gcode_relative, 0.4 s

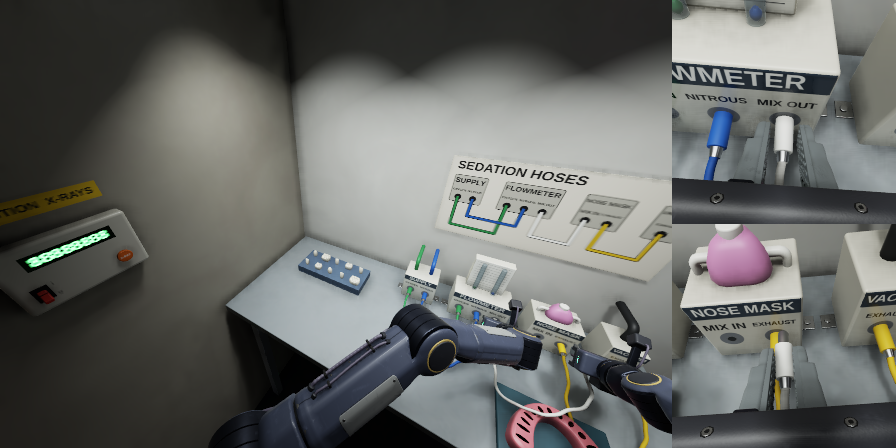R 651 -378 101, 78 0 -62, 0 -100 0, 14. L 688 -198 56, 79 -1 -62, -1 -100 0, 23. Base. Camera 53 41 718, 74 41 -53, 48 -88 0

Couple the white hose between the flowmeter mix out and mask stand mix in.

T1 G91 G1 X-0.5 Y0.1 Z0.4 A0.0 B0.0 C0.0 S0.4
T2 G91 G1 X0.3 Y-0.3 Z3.6 A0.0 B0.0 C0.4 S45.4
M100 (base) -0.3 0.1 0.0
